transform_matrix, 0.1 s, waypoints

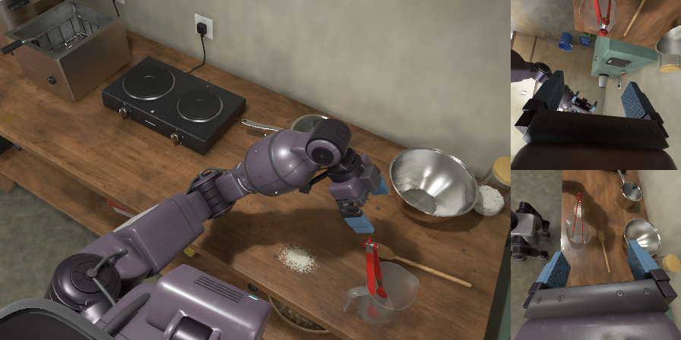R 597 -421 420, 18 81 -56, 93 4 36, 94. L 582 -110 386, 4 -67 -75, 100 6 0, 94. Camera 67 -118 1052, 55 30 -78, 52 -86 4
right matrix: -0.316 0.931 0.183 0.597 0.590 0.042 0.806 -0.421 0.743 0.363 -0.563 0.420; gripper: 0.094
left matrix: -0.043 0.998 0.042 0.582 0.744 0.060 -0.665 -0.110 -0.667 0.003 -0.745 0.386; gripper: 0.094

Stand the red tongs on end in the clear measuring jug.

done
